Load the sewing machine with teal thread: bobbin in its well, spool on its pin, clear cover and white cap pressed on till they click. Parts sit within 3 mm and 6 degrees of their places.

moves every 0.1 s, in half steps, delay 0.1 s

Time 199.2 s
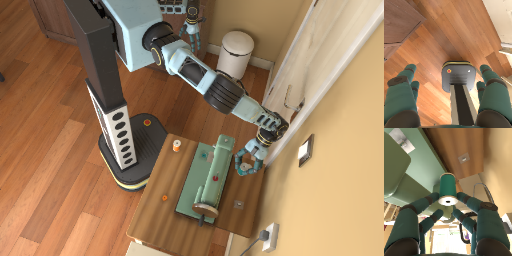C559 R570762367460582460570499429029t519478631i519523631m481517630r481483630e534663383 L520796563500600500555500417112t519566631i519434631m481434631r481566631e443745567

R433392486502548501500i500489497m500496499r500504499
R437402484501550503500i500490497
R441412482501550503500t500505499i500492498m500501500r500499500
R445426479501548503500t500504499i500494498m500503500r500497500
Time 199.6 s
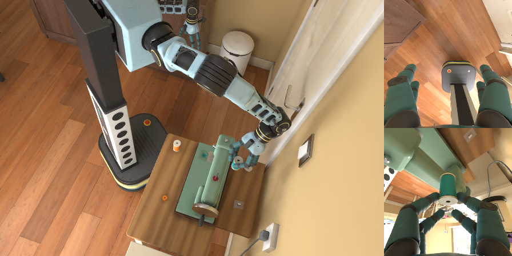C559 R559745365451583472548499412028t519478631i519522631m481514629r481486629e525650384 L520796563500600500555500417112t519566631i519434631m481434631r481566631e444745567

R445436475501548503500t500503499i500495499m500504501r500496501
R442448473501548503500
R437462472502548501500r500499500
R436478474500544500500t500505499i500491498m500498500r500502500
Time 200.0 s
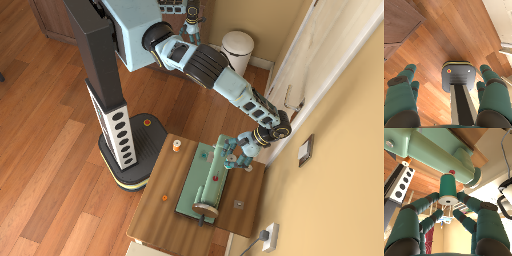C559 R549734361444582488522500402029t519478631i519523631m481517630r481483630e518645385 L520796563500600500555500417112t519566631i519434631m481434631r481566631e444745567

R439492476500538500500t500506499i500490497m500496499r500504499
R451502481499530502500i500489497
R464506486499522502500i500491497m500498499r500502499
R478504493t500505499i500493498m500501500r500499500
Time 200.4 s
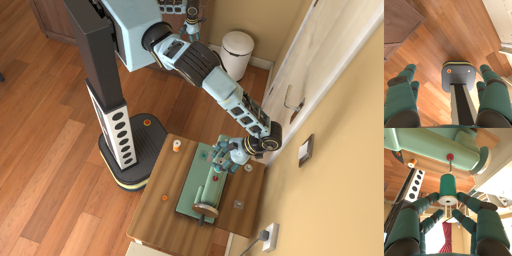C559 R540733357443582500500500400028t519478631i519522631m481514629r481486629e514644384 L520796563500600500555500417112t519566631i519434631m481434631r481566631e444745567

R488502497t500504499i500494499m500503501r500497501
Rt500503499i500495499m500504501r500496501
Ri500496499r500496501
Rt500502500m500503501
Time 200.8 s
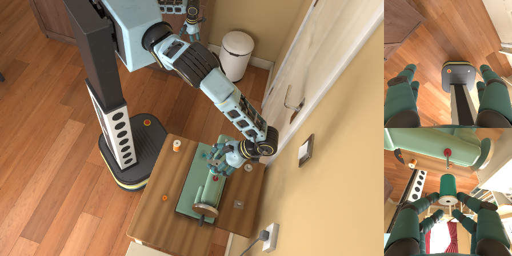C559 R538734356443582502497500400029t519478631i519523631m481517630r481483630e514644384 L520796563500600500555500417112t519566631i519434631m481434631r481566631e444745567

Rt500503499i500495498m500501500r500499500
Rt500505499i500492498m500498500r500502500
Rm500497499
Ri500491498m500496499r500504499
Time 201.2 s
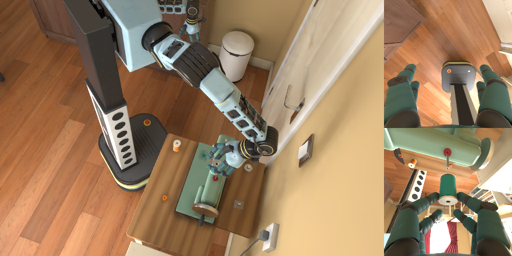C559 R538734356443582502497500400029t519478631i519523631m481517630r481483630e514644384 L520796563500600500555500417112t519566631i519434631m481434631r481566631e444745567

Ri500492498m500498499r500502499
Rt500504499i500493499m500501500r500499500
Rt500503499i500494499m500502501
R502500501i500495499m500503501r500497501
R513506501i500496499m500503501r500497501
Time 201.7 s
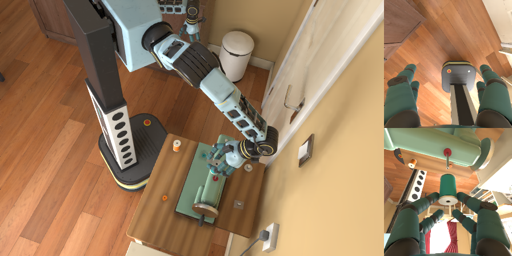C559 R538734356443582502497500400029t519478631i519523631m481516630r481483630e514645384 L520796563500600500555500417112t519566631i519434631m481434631r481566631e444745567

R518512502
R518516502i500494499m500500499r500501500
R512516500t500504499i500492498m500498499r500503499
R504518500501500498500t500505499i500491498m500496499
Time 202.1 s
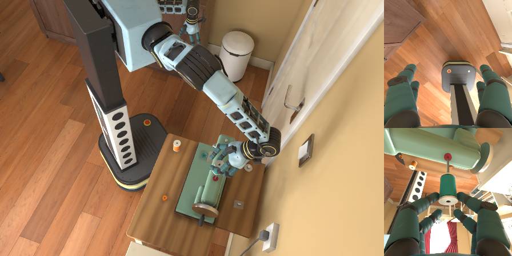C559 R542736356442582502497500400029t519478631i519523631m481518630r481482630e517647383 L520796563500600500555500417112t519566631i519434631m481434631r481566631e444745567

R500522500r500503499
R497530501m500498500
R497542501i500493498m500501500r500499500
R497556501t500504499i500494498
